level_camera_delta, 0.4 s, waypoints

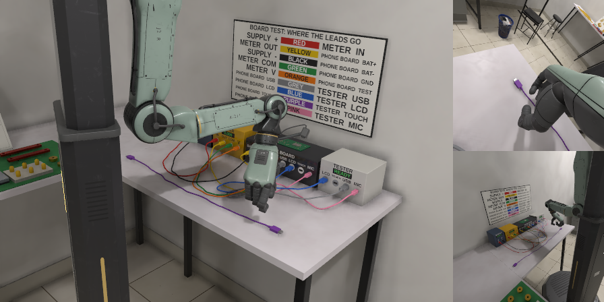R 130 592 1084, 10 98 18, -34 21 -92, 19, tips 22 30 129, 23 83 130, 8 53 89, -13 48 80. Base. Camera 643, 1 38 93, 100 -3 0

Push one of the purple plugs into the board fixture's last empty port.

R491521477487523499501t500500500i500500500m500500500r500500499 B500500500
